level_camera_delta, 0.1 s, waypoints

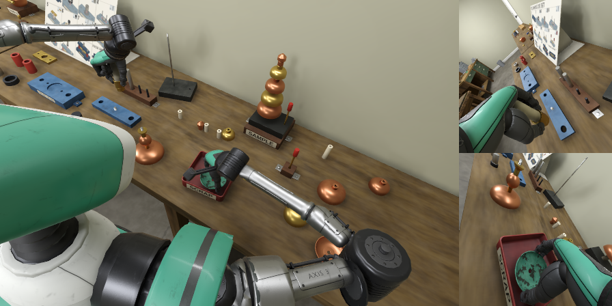R -5 694 446, 0 100 -2, -31 2 95, 75, tips 15 1 125, 24 92 125, 6 90 125, -10 43 56, -22 42 51. L -321 534 696, 0 100 0, 84 0 -54, 20, tips 15 -29 124, 23 -64 126, 6 -64 126, -10 -43 56, -22 -42 51. Base. Camera 717, 5 79 62, 100 -6 0

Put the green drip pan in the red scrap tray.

R500503500500500501486t500511501i500495501m500494499r500500500l501499501 L500500500500501500485t501481494i498512496m501508497r500500500l501501500 B500500500
